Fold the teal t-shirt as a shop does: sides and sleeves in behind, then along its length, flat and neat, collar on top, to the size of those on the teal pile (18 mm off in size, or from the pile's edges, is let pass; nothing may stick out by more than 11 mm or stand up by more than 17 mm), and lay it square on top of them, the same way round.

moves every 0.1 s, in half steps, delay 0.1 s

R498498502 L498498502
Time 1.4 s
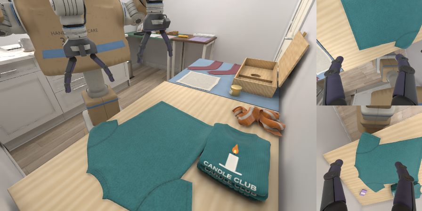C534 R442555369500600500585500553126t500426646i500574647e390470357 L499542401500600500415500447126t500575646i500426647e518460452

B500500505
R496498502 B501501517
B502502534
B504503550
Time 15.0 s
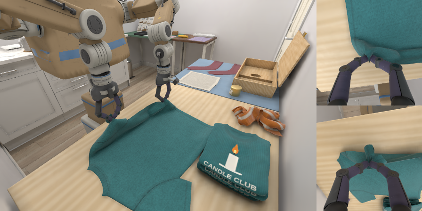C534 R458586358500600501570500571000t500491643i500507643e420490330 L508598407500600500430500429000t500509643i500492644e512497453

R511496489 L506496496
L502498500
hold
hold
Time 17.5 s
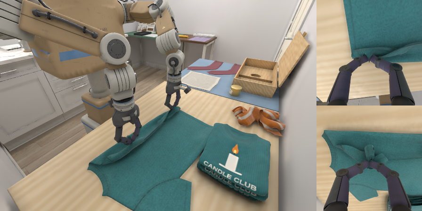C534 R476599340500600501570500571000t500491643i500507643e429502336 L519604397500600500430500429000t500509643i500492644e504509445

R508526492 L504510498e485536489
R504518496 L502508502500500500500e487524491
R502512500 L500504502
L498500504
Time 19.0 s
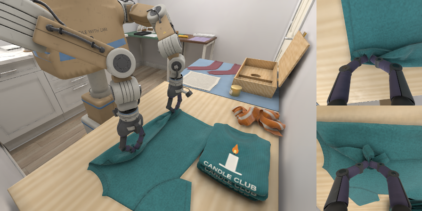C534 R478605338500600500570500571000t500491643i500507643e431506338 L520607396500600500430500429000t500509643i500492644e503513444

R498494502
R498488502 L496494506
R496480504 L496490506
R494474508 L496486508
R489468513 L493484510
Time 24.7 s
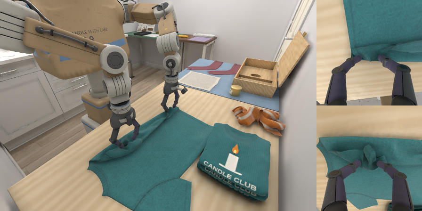C534 R471604346500600500570500571044t500469646i500530647e427506333 L516607402500600500430500429045t500532646i500470647e510510450

hold
Rt500501500
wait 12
R494496506 L496498506
R489496511 L493496510
R483496517 L489496515
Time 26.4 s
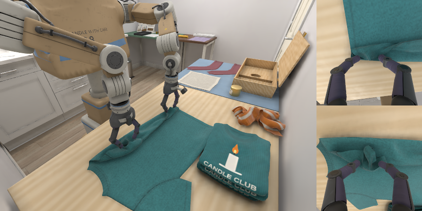C534 R470604347500600500570500571045t500469646i500531647e426505333 L515607402501600500430500429045t500531646i500470647e510510450

R477498523e498494496 L485496519
R470498530 L481496523
R468496532 L478496525
R466496532502498500500 L478496527502500502500
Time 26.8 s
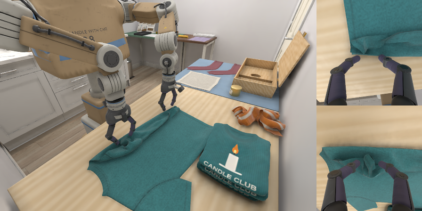C534 R465604352500600500570500571045t500469646i500531647e424504331 L512606406501600500430500429045t500531646i500470647e513509454

R468498528t500505500i500495500 L482496525t500495500i500505500
R474498525 L485496521
R481498519t500505500i500495500 L487498519i500505500
R487502515t500505500i500495500 L489500515t500496500i500505500
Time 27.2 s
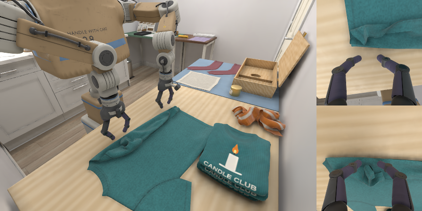C534 R459604357500600500570500572035t500474646i500526647e423505330 L509606410500600500430500429036t500526646i500474647e515508456

R489506511t500505500i500495500 L491504513t500496500i500505500
R491510510t500505500i500495500 L493506512t500496500i500505500
R492512508t500505500i500495500 L495506512t500496500i500505500
R496512506t500505500i500495500 L498506508t500496500i500505500
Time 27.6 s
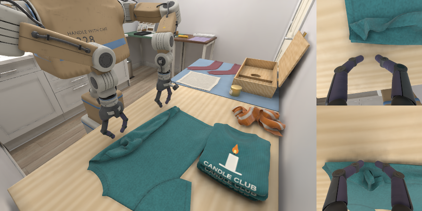C534 R458607358500600501570500572023t500481646i500520647e423507330 L508608413500600500430500429025t500521646i500480647e516509457

R498510504t500505500i500495500 L498506506t500496500i500505500
R498506502t500505500i500495500 L498504504t500496500i500505500
R498502502t500505500i500495500 Lt500496500i500505500
R498500502t500505500i500495500 L500500502t500496500i500505500
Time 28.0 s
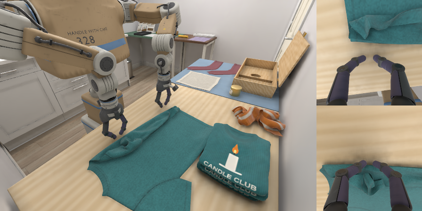C534 R458609359500600501570500572011t500487646i500515647e423508330 L507609413500600501430500429014t500516646i500486647e516510458

Rt500505500i500495500 Lt500496500i500505500
Rt500505500i500495500 Lt500496500i500505500
Rt500505500i500495500 Lt500496500i500505500
Ri500495500 Lt500496500i500505500
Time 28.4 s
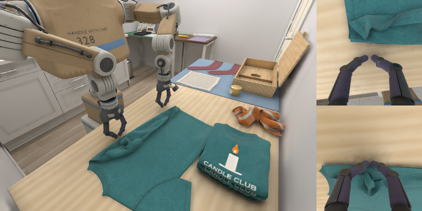C534 R458609359500600501570500572000t500493646i500509647e423508330 L508609413500600501430500429003t500511646i500491647e516510458

Rt500501499i500498499 Lt500496500i500505500
Rt500508496i500488494 Lt500496500i500503500
Rt500511495i500484492
Rt500504499i500495498 Lt500493497i500512494
Lt500497498i500507497
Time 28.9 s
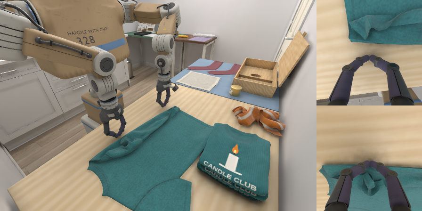C534 R458609359500600501570500572000t500495646i500507646e423508330 L508609413500600501430500429000t500508646i500495647e516510458

Rt500502499
R500496500i500495498 L500496500t500497499
R502496498498500500500i500496498 L504496498498500498500
R504494494496502500500 L508496494496498498500t500497499
R508494492496502498500 L512494493496498498500
R515496489496500496500 L515494489496500496500
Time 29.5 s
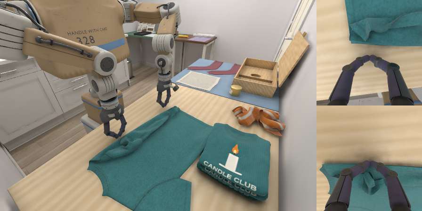C534 R458608357500600499570501571000t500494646i500508646e424508331 L509609412501600499430500428000t500508646i500495647e516510458

R517498485494500496500 L519494485494500494500i500505498
R521500479492500494500 L521496481494500494500
R526500475492500494500t500512494i500482491 L523496481494500494500
R528500472492500494500t500521487i500469480 L523498479492500494500t500498498
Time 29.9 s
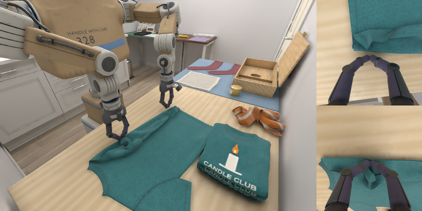C534 R463609353504600495570501571000t500495646i500507646e424508331 L513608408504600496430500429000t500508646i500495647e515509456

R528500472492500492500t500525483i500463474 L525498479492500494500
R528498472492500492500t500525484e504494504 L525498481492500494500t500488494i500519490
R528496472494500492500 L523498481492500492500t500478488i500531479
R528496474494500494500 L521498483492500492500t500474484i500537472
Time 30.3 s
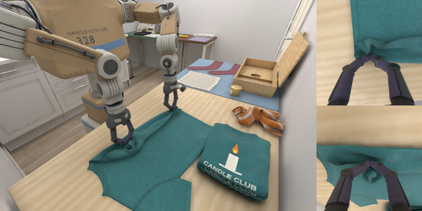C534 R469609347509599490570501571000t500497644i500506646e425507332 L519608403509599491430500428000t500508645i500496646e515510456

R523496477492500494500 L519498483494500494500
R521496481494500494500 L517498487494500494500t500475485
R517496483494500496500 L515498491494500496500
R511496489496500498500 L508498494496500496500
